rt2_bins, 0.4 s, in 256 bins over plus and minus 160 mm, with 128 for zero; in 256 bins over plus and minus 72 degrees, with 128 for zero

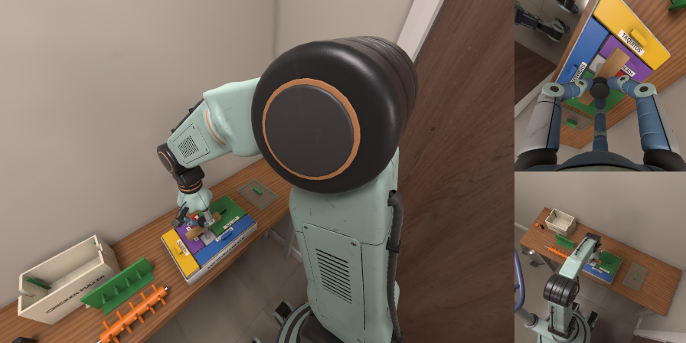R 390 36 152, 0 1 -100, 100 8 0, 24, tips 0 -20 146, 18 10 146, -17 10 146. Base. Head -45 40. Camera 34 150 635, 53 -54 -65, -71 -70 0

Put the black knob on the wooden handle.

0 128 128 128 127 129 39 239 128 128 128 128 128 128 128 128 128 128 128 128 128 128
